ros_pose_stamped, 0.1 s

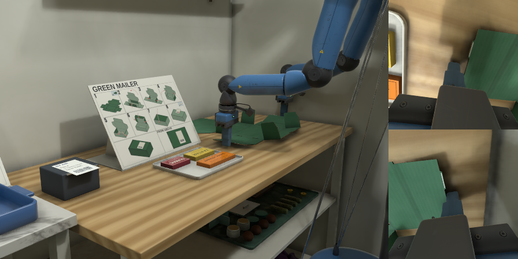R 508 -309 841, 3 5 -100, 7 -100 -5, 0. L 469 275 842, 4 -4 -100, 6 -100 4, 0. Base. Camera -331 1520 1255, 59 -77 -24, -79 -61 0
right_pose: {position: {x: 0.5084, y: -0.3092, z: 0.8409}, orientation: {x: -0.999, y: -0.035, z: -0.018, w: 0.027}}
right_gripper: {position: 0.0000}
left_pose: {position: {x: 0.4688, y: 0.2753, z: 0.8420}, orientation: {x: 0.999, y: 0.032, z: 0.020, w: 0.021}}
left_gripper: {position: 0.0000}
base: {forward: 0.0000, left: 0.0000, turn_left: 0.000}

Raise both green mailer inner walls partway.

right_pose: {position: {x: 0.5066, y: -0.2883, z: 0.8535}, orientation: {x: -0.995, y: -0.034, z: -0.016, w: 0.089}}
left_pose: {position: {x: 0.4705, y: 0.2566, z: 0.8546}, orientation: {x: 0.996, y: 0.034, z: 0.022, w: 0.084}}
base: {forward: -0.0001, left: 0.0000, turn_left: 0.000}
